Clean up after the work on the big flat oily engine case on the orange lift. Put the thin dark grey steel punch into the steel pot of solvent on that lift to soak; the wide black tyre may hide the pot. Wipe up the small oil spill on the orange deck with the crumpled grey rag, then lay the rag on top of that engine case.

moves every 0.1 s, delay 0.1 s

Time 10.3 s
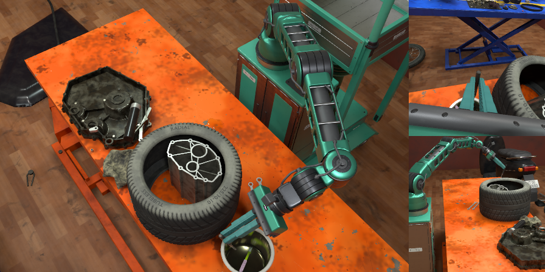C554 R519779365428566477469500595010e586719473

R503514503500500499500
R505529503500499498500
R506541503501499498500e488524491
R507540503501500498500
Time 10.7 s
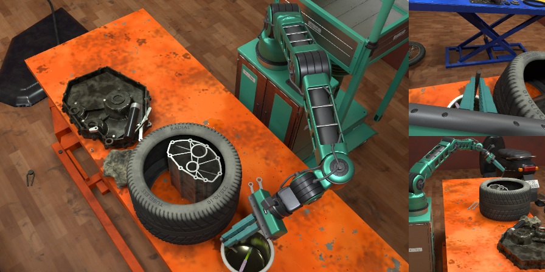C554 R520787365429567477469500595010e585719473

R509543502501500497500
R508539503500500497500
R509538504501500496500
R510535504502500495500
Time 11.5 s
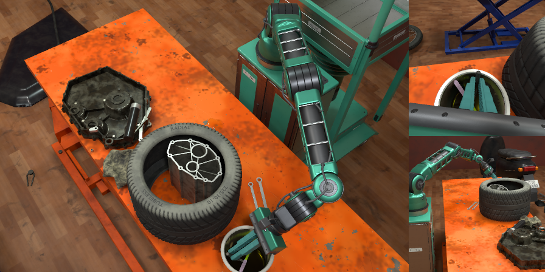C554 R526817367438575480469500595010e581729469

R504508503
hold
R501499502
hold
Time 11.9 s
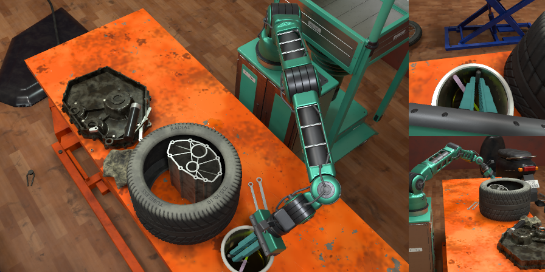C554 R528821367440577480469500595010e580730469

hold
hold
hold
hold
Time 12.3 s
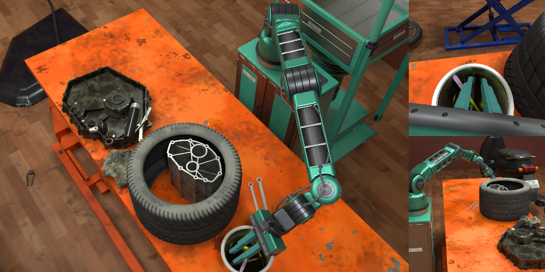C554 R528821367440577480469500595022e580730469

hold
hold
R501498502
hold
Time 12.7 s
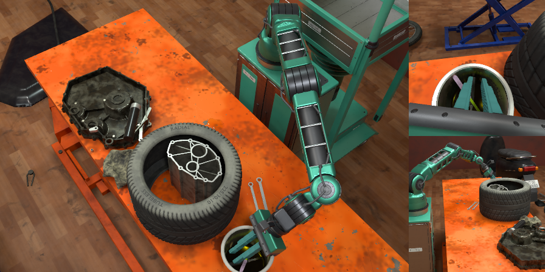C554 R528821367440577480469500595022e580730469

hold
hold
R504486504
R508471506
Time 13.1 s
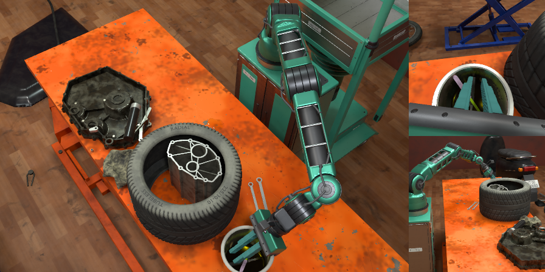C554 R528820367440577480469500595022e580730469

R511456508500499500500
R507453510501498499505
R498446515503495498500
R488444520504493497511
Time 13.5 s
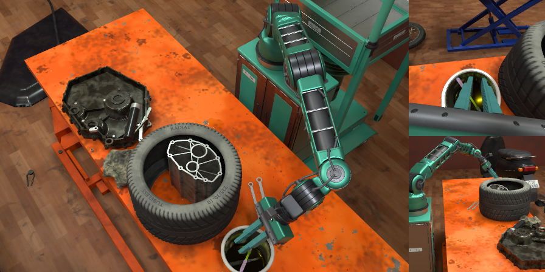C554 R531806369440577479467500594022e581719473

R479444525505491497500
R472448530505489496512e460456530
R464458537506488496500e452457536
R458467542506487495506
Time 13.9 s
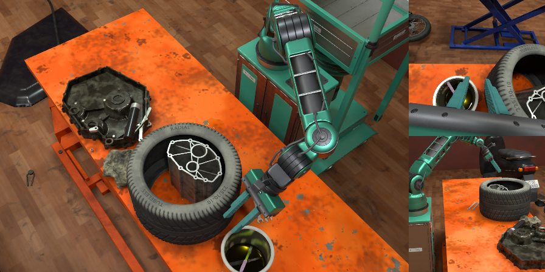C554 R521782380447582477454495588039e571696485

R456479545505487495500
R454486547504488496505
R454493547504488496500
R452496548504488496505
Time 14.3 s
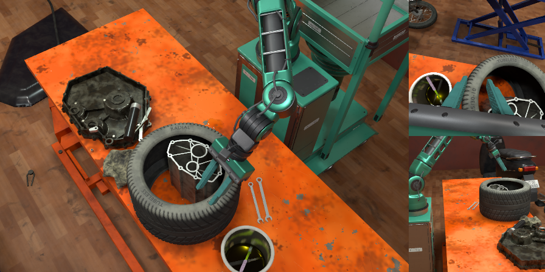C554 R503774399456586474438492578050e554677506

R453498547504488496500
R454499547503489497505
R451499549503489497500
R452500548503488497505
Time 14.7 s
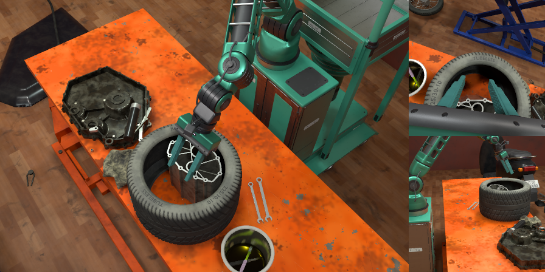C554 R483774418465589471426492566060e542668524

R453499547502488497500e466503526
R452500548502488497505
R453499547502488497500
R452499548501488497505
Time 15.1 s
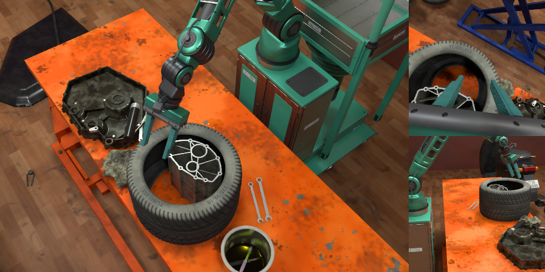C554 R464774437473591469415493552070e533665539

R452499548501487497500
R453502547501487497505
R453506546500487498500
R454514546500486498504
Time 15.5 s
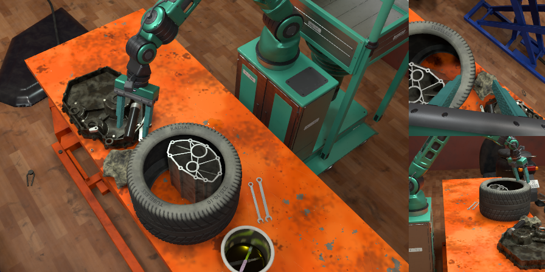C554 R446774454482593467408496538080e525666550

R459525542500485497500
R466537535499484497500
R477550525498485497500
R489559514498486498500
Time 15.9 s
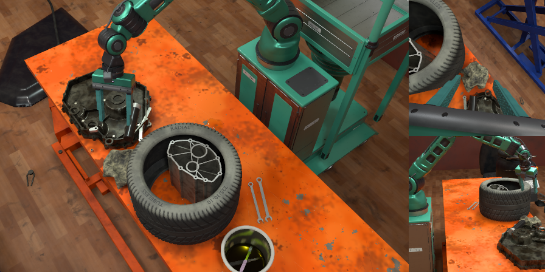C554 R428787473494593464401500515084e511674557

R498564504499487499500e457548490
R502563499499489499500e461549487
R504560494499492499500
R503553490499495500500
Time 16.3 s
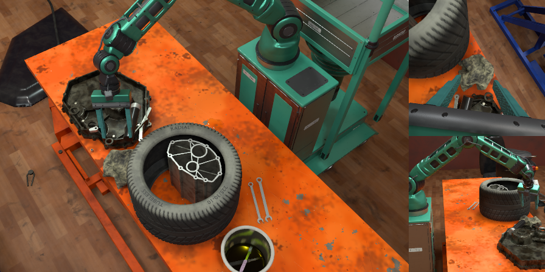C554 R427810474503593462400503499084e496688556

R503543488499497500500
R503532490
R502517494
hold
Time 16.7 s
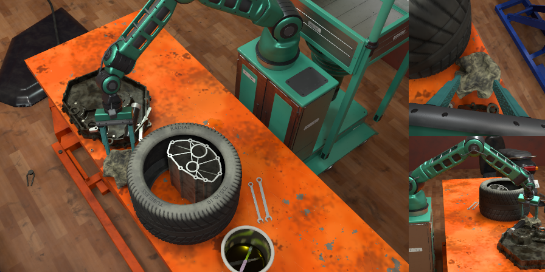C554 R428830470506592461400503493084e489700551

R500498501
hold
hold
hold
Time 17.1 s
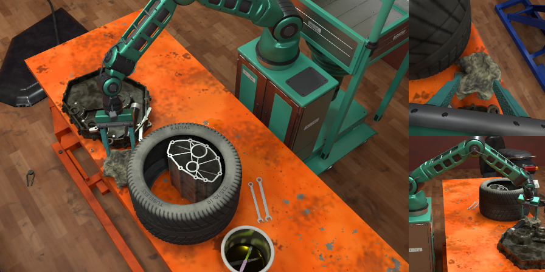C554 R427831469505592461400503493084e489701550

R501498500
hold
hold
hold
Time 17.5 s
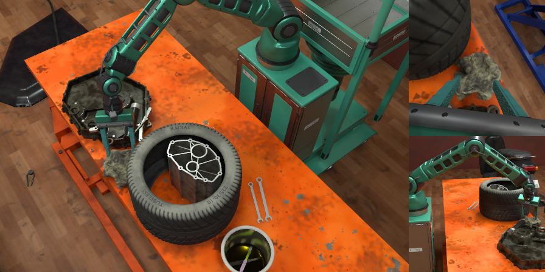C554 R428830469505592461400503494084e489701550

R502508497
R503517493
R504525490500501500500
R503524490
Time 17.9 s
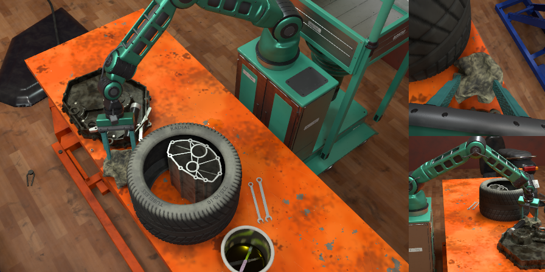C554 R428835467505592461400503494084e488703549

R503522490
R503518492499500501490
R502511496499500501490
R501505498500500500490
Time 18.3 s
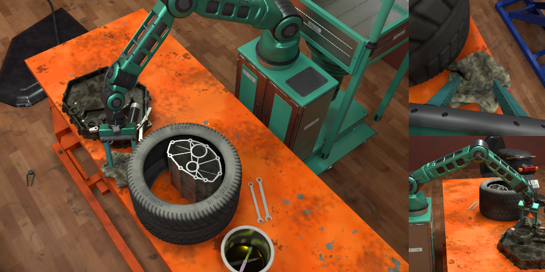C554 R429844464505592461400503494084e486709545

hold
hold
R501498501500500500490
R501498501500500500490
